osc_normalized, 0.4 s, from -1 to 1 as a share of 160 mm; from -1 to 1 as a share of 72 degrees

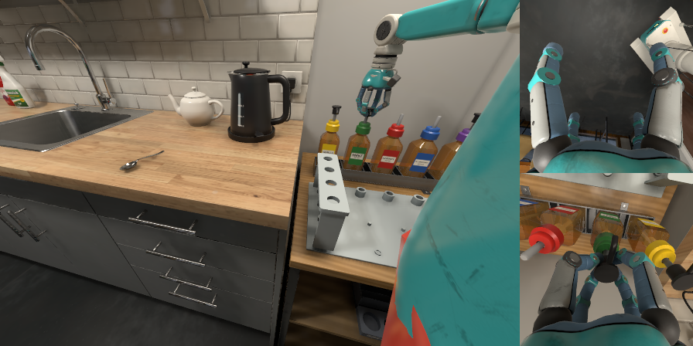R 299 -761 251, 1 -2 -100, 99 -13 1, 13, tips 0 -13 122, 13 0 121, 0 13 122, -13 0 122. L 506 316 290, 0 0 -100, 0 -100 0, 126, tips 0 73 123, 73 0 123, 0 -73 123, -73 0 123. Base. Head -47 33. Camera 136 -64 415, 57 -61 -54, -73 -68 0

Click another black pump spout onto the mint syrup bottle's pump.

[0.001, 0.003, 0.088, 0.000, 0.000, 0.000, 1.00, 0.000, 0.000, 0.000, 0.000, 0.000, 0.000, 0.000, 0.000, 0.000, 0.000, 0.000, 0.000, 0.002, -0.001, -0.001, 0.000, 0.000, 0.000, -1.00, 0.000, 0.000, 0.000, 0.000, 0.000, 0.000, 0.000, 0.000, 0.000, 0.000, 0.000, 0.000, 0.000, 0.000, 0.000, 0.000, 0.000]
